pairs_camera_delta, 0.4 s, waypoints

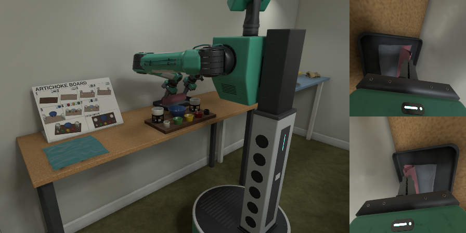R 81 -192 1777, -35 62 70, 52 75 -40, 2. L -66 -149 1664, -36 62 70, -53 -75 39, 2. Base. Camera 523, -1 -94 -35

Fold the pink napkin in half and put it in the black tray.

R: position x=+15 y=+19 z=-9 grip=+1 | L: position x=+10 y=+24 z=-7 rotation rx=+0.0 ry=-0.1 rz=+0.0 grip=-2 | base forward=+0 left=+0 turn_left=+0.0
